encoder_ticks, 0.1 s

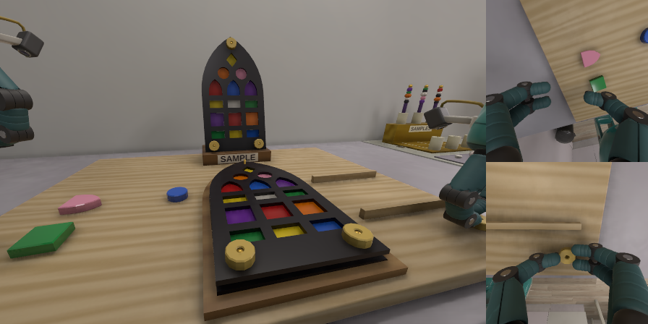R joints 101 87 -85 129 -90 73 -44, 396 -262 843, 0 0 -100, 32 -95 0, 15, tips 0 -18 129, 12 14 131, -12 15 131. L joints 132 99 -106 131 -76 79 -44, 376 299 934, -1 1 -100, -14 -99 0, 44, tips 0 31 129, 12 -30 130, -12 -30 131. Torso joints 409. Base. Camera 192 5 981, 95 5 -31, 6 -100 0
3195,3042,1082,3521,1020,2884,1549,15,0,-18,129,12,14,131,-12,15,131,3555,3176,846,3541,1183,2944,1553,44,0,31,129,12,-30,130,-12,-30,131,409,0,0,2048

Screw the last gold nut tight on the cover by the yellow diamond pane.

3211,3044,1094,3521,1042,2902,1536,0,0,-14,127,12,10,129,-12,10,129,3555,3176,846,3541,1183,2944,1553,44,0,31,129,12,-30,130,-12,-30,131,409,0,0,2048
